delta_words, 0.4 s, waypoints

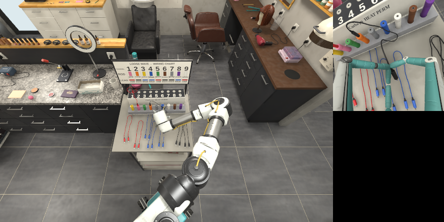R -61 1045 586, -7 88 46, 62 40 -68, 0, tips 0 -1 167, 8 6 167, -7 4 166. Base. Head -42 57. Camera 2043, 0 85 53, 100 0 0

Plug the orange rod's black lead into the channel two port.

R left 58 up 93 away 120 tipaway 18 cw 5 tipleft 6t500505497i494495497m505497498 B500500500 E500500
